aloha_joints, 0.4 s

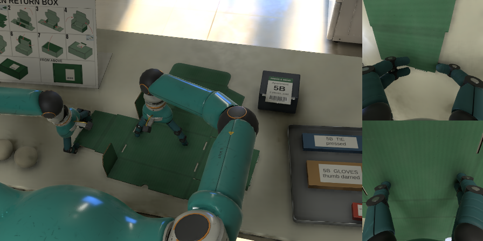R joints 107 30 -80 72 85 -81 -20, 560 6 15, 2 0 -100, 9 100 0, 126, tips 0 -76 145, 12 76 146, -12 75 146. L joints 98 80 -88 119 65 -59 66, 509 253 12, 31 -3 -95, -95 8 -32, 48, tips 0 34 131, 12 -31 131, -12 -31 131. Torso joints 379. Base. Camera -245 -333 1061, 63 21 -75, 25 -97 -6
[1.706, 1.395, -1.543, 2.074, 1.132, -1.025, 1.157, 0.38, 0.000, 0.034, 0.131, 0.012, -0.031, 0.131, -0.012, -0.031, 0.131, 1.868, 0.526, -1.391, 1.254, 1.484, -1.410, -0.345, 1.00, 0.000, -0.076, 0.145, 0.012, 0.076, 0.146, -0.012, 0.075, 0.146, 0.379, 0.000, 0.000, 0.000]

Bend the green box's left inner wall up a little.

[1.701, 1.389, -1.541, 2.092, 1.046, -1.030, 1.194, 0.25, 0.000, 0.025, 0.129, 0.012, -0.031, 0.131, -0.012, -0.031, 0.131, 1.849, 0.510, -1.406, 1.234, 1.480, -1.399, -0.368, 0.95, 0.000, -0.068, 0.149, 0.012, 0.071, 0.148, -0.012, 0.072, 0.147, 0.378, 0.000, 0.000, 0.000]
